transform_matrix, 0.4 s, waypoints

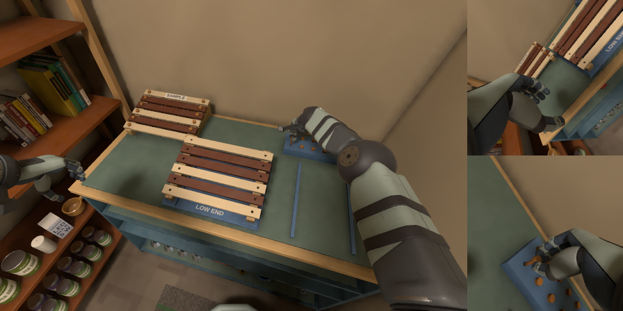R 735 -237 89, 0 -1 -100, 99 -12 0, 7, tips 13 29 104, 20 50 106, 5 46 105, -8 34 51. L 396 380 257, 1 -1 -100, -94 34 -1, 45, tips 13 -11 104, 18 -68 105, 3 -68 106, -11 -68 102. Base. Head 0 49. Camera 133 1 670, 66 0 -75, 0 -100 0
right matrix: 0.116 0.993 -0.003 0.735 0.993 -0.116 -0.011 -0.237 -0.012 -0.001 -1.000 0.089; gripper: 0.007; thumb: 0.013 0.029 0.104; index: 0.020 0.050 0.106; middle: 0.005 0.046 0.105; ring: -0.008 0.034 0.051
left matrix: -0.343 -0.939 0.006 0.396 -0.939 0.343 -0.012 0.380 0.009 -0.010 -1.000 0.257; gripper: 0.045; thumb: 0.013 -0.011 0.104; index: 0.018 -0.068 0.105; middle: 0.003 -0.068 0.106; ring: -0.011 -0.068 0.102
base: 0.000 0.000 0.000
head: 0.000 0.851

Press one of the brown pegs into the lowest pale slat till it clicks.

right matrix: -0.026 1.000 0.017 0.696 0.999 0.027 -0.031 -0.215 -0.031 0.016 -0.999 0.131; gripper: 0.000; thumb: 0.013 0.036 0.102; index: 0.019 0.043 0.104; middle: 0.005 0.043 0.104; ring: -0.008 0.035 0.048
left thumb: 0.013 -0.010 0.104
head: -0.002 0.849
